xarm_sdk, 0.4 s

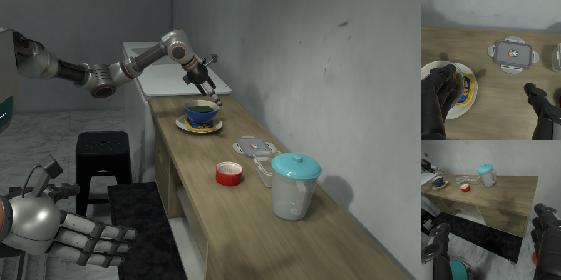R 525 -414 328, 57 70 -43, 72 -68 -15, 126, tips 0 -75 145, 23 74 147, 0 74 147, -23 74 147. L 677 555 197, 56 26 -79, 35 -93 -6, 107, tips 0 63 145, 23 -61 147, 0 -61 147, -23 -61 147. Base. Camera 699 -920 717, -1 90 -43, 100 5 7
right.set_servo_cartesian([525.3, -414.4, 328.2, -160.6, -62.7, 29.4])
right.set_gripper_position(850)
right.move_thumb(0.0, -75.3, 145.1)
right.move_index(23.0, 73.6, 146.7)
right.move_middle(0.0, 73.6, 146.7)
right.move_ring(-23.0, 73.6, 146.7)
left.set_servo_cartesian([676.9, 554.6, 197.1, -175.8, -37.9, 18.0])
left.set_gripper_position(718)
left.move_thumb(0.0, 62.9, 145.4)
left.move_index(23.0, -61.2, 147.0)
left.move_middle(0.0, -61.3, 147.0)
left.move_ring(-23.0, -61.3, 147.1)
base.move(0.0, 0.0, 0.0)

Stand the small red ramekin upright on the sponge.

right.set_servo_cartesian([525.3, -414.5, 328.3, -160.6, -62.7, 29.3])
left.set_servo_cartesian([701.9, 457.6, 191.3, -177.5, -38.7, 12.0])
left.set_gripper_position(727)
left.move_thumb(0.0, 63.9, 145.3)
left.move_index(23.0, -61.6, 147.0)
left.move_middle(0.0, -61.7, 147.0)
left.move_ring(-23.0, -61.7, 147.0)
base.move(-0.1, 0.2, 0.0)
